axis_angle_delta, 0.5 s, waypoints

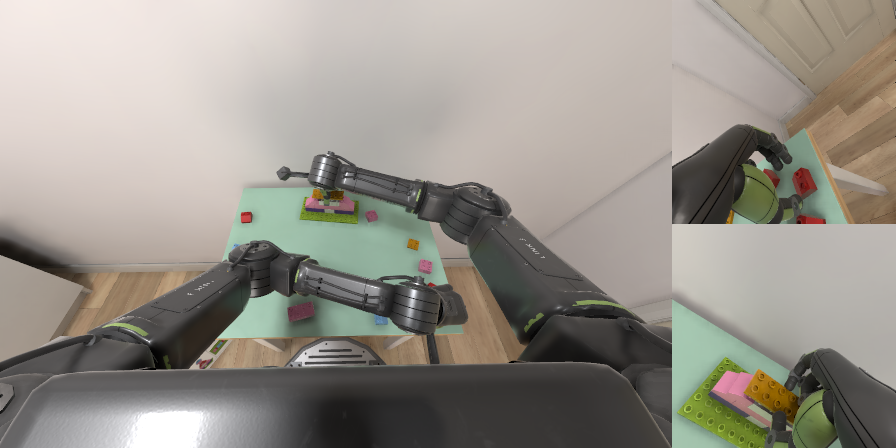R 566 12 826, 2 -2 -100, 99 -11 3, 16, tips 18 25 107, 18 67 108, 6 45 63, -10 43 56, -22 41 51. L 211 -224 803, 16 2 -99, -10 100 0, 37, tips 15 -21 125, 24 -73 125, 6 -73 125, -10 -40 66, -21 -39 59. Base. Head -1 55. Camera 95 -2 1347, 57 -1 -82, -2 -100 0

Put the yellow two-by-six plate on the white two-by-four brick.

right position: 0.1 -0.3 -1.0; rotation: 0.53 0.84 0.13 6.0; gripper: 0.1; thumb: 0.0 0.5 -0.3; index: 0.1 -0.5 -0.2; middle: 0.0 0.0 0.0; ring: 0.0 0.0 0.0; little: 0.0 0.0 0.0
left position: 0.0 0.0 0.0; rotation: 0.44 0.75 -0.49 0.1; gripper: 3.8; thumb: 0.0 0.0 0.0; index: 0.0 0.0 0.0; middle: 0.0 0.0 -0.1; ring: 0.0 0.0 -0.1; little: 0.0 0.0 0.0
base: 0.0 0.0 0.0
head: -0.1 -0.1
